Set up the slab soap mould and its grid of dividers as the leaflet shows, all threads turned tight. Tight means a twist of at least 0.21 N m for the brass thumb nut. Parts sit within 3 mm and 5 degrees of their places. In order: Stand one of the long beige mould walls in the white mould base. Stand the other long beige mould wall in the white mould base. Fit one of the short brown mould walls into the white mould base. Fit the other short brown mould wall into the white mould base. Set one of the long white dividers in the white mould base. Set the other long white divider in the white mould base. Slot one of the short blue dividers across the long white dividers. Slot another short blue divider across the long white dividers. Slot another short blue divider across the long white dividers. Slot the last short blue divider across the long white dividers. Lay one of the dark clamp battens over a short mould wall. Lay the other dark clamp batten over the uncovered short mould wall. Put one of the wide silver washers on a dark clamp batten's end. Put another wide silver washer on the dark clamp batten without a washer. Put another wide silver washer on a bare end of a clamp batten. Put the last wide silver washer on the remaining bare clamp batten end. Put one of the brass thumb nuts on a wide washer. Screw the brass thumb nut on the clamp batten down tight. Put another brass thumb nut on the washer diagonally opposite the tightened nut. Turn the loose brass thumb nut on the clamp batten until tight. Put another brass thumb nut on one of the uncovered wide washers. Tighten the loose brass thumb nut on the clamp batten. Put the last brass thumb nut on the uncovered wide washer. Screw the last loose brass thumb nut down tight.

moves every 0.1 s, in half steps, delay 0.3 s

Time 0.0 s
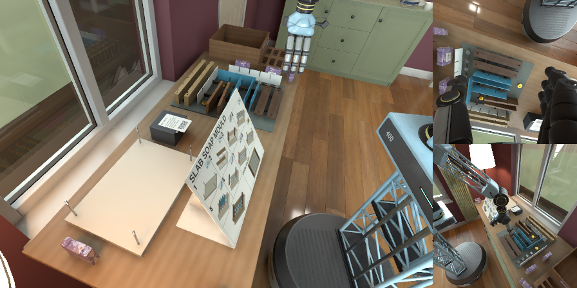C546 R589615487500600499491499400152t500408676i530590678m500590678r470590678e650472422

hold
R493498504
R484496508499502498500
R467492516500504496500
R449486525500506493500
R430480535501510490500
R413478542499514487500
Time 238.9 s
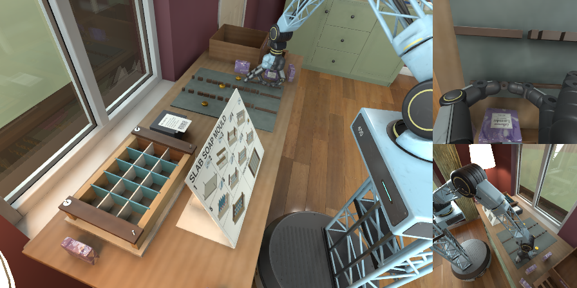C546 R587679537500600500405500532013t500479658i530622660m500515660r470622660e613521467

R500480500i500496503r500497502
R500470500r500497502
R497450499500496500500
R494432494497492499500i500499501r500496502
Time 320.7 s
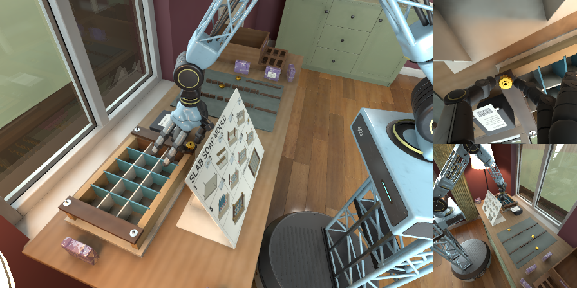C546 R493655398500600500425500433036t500469676i530619662m500529678r470625657e559490394

R497500499500506500500t500505500i500505495m500495500
R497500499500530500500t500505500
R500500500500566500500t500505500m500495500
R499498498500592500500t500505500m500499500
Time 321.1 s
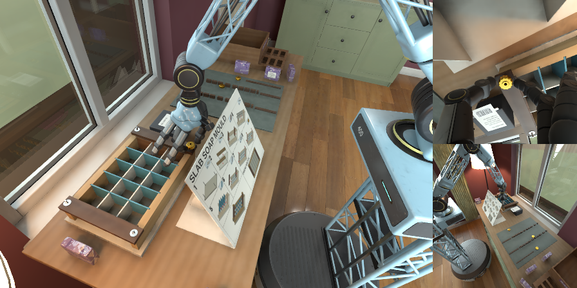C546 R492655398500600500424500435033t500471676i530619662m500527678r470625657e559490394

R501498497500602500500t500505499i500505496m500493498r500499501
R499500498500602500500t500515494i500502498m500477491r500494505
R499500498498602501500t500525489i500498502m500463482r500493506
R498500497498602501500t500528487i500493505m500461479r500492506
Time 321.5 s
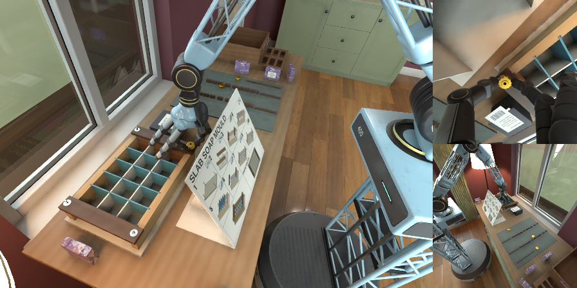C546 R492655398500600500402500479026t500474676i530619662m500524678r470625657e556490385

R498498497500602500500t500529487i500493505m500461480r500492506
R498498497500602500500i500493505r500492506
R496498498500602500500i500492505r500492505
R496498498500602500500i500492505r500492505
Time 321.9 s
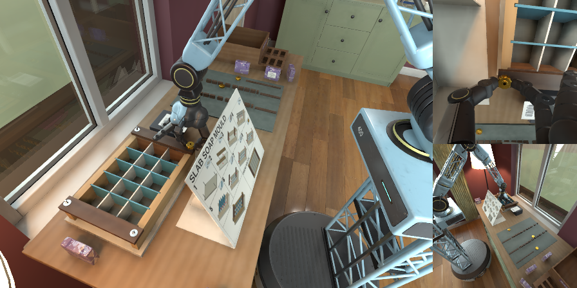C546 R492655398500600499414500551022t500476676i530615665m500521677r470617663e554490375

R495498496500600500500i500493504r500492505
R495498496500590500500i500493504r500492505
R493498497498574501500i500494503r500492505
R494498499498562501500i500495502m500460479r500492504
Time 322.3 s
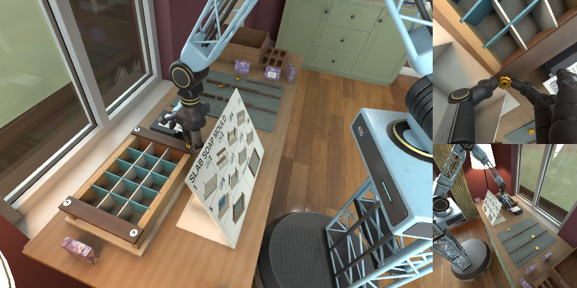C546 R493655398500600500472500596022t500476676i530606671m500521677r470607670e551491364

R494498499500556500500
R494498499500554500500i500496502
R493498497500554500500
R494498499500554500500
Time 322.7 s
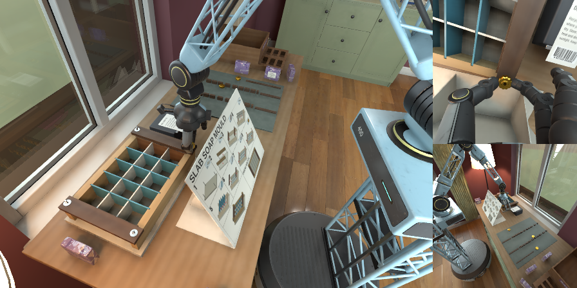C546 R493655398500600500525500597022t500476676i530599675m500522677r470598675e549493357

R494498499500554500500
R494498499499544503500
R494498499499522503500
hold
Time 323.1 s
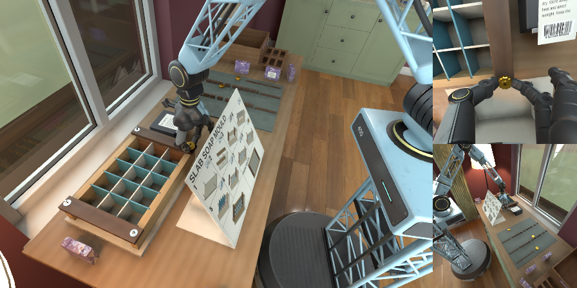C546 R492655398500600500560500580022t500477675i530595676m500522677r470596676e548495351

hold
R500500500500500500500
hold
hold
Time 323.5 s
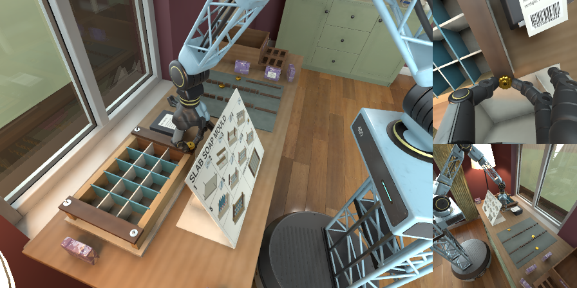C546 R492655397500600500572500569022t500477675i530595676m500522677r470596676e547495349

hold
R500500500500500500500
hold
hold
hold
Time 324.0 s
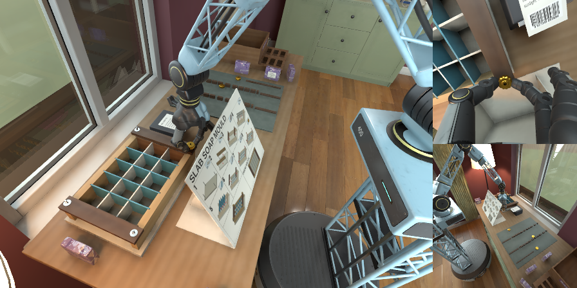C546 R492655397500600500572500569022t500477675i530595676m500522677r470596676e547496349

Rt500526488i500499500m500461480r500499500
R497498499498494501500t500513496m500480493
R496498501498482501500t500499500i500501500m500499500r500501500
R496498501498450501500i500501500m500499500r500501500
R496498501501416502500m500499500
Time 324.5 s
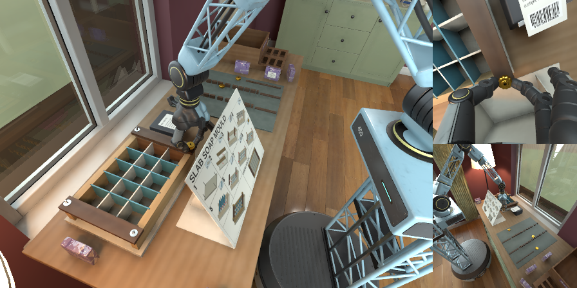C546 R492655397500600501572499569022t500477675i530594677m500522677r470595676e547495349

R497500502501398502500t500499499m500499499
R498500501500394500500t500498500m500499499
R500498500500396500500t500495500i500503498m500503499r500503498
R501498502500396500500t500494500i500516491m500504500r500516491
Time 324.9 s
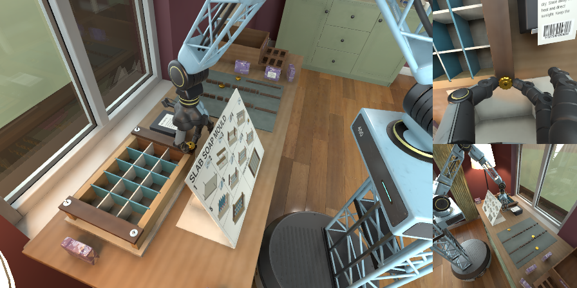C546 R492655398500600500536500593027t500475676i530596676m500525678r470596676e549493357

R503500501500396500500t500496500i500517490m500504500r500517490
R501500502500396500500i500516490m500501500r500516490
R501500502500396500500i500515489r500514490
R501498502500396500500i500512491r500511491
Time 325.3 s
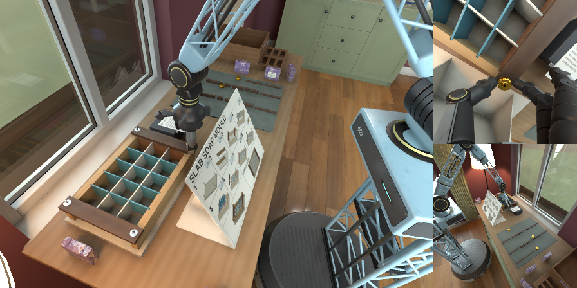C546 R492655398500600500462500592034t500470676i530605672m500528678r470605671e552490368

R500500500500398500500i500508493r500507494
R500500500502398499500r500504497
R501500502502396499500
R501500502500396500500i500505496r500501499
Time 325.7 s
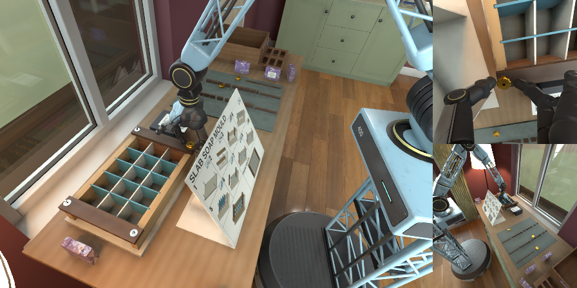C546 R492655398499600500413500549036t500469676i530621660m500529678r470621661e554490377

R501500502500398500500i500505496
R501500502500404500500
R499500498500438500500
R500500500
